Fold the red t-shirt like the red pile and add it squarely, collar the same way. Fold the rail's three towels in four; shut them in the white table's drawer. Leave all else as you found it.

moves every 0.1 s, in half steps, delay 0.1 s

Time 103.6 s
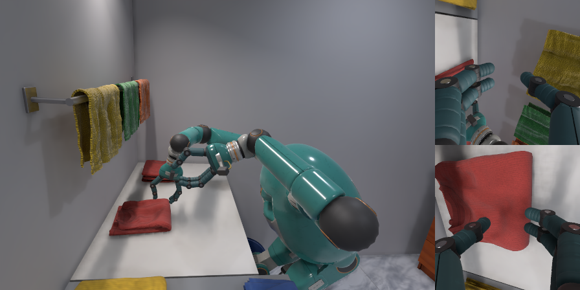C517 R457623462474597496594526520046t500468645i512531646m488531647e488576537 L483568404409540492462409485035t500526646i512475647m488474647e567562343

R504512494 L509474495499500511500e500518494
R503514495 L510474492499500511500e502520493
R504516494 L515464493499500515500e504518494
R505514496 L513464496499500515500e509510495
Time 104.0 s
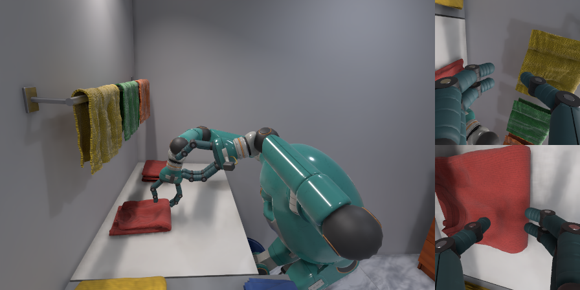C517 R458626461476597497595525521046t500468645i512531646m488531647e488577536 L485562403405531492470406486035t500526646i512475647m488474647e568566342

L508478497499500509500
R500502500
hold
hold
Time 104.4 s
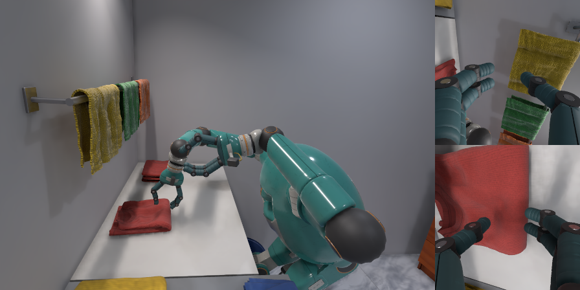C517 R459628461476597497595525521046t500468645i512531646m488531647e487578535 L487558402404526491475404487035t500526646i512475647m488474647e570567342

R502504499
R502510499
R500516500
R501520502e499500498
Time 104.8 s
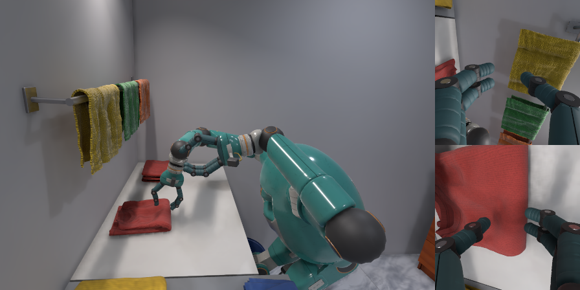C517 R459629461476597497595525521046t500468645i512531646m488531647e487579535 L487558402404526491475404487035t500526646i512475647m488474647e570567342

R503522501e499502498
R502522499500500500500 Le494506500
R502526499
R503524501
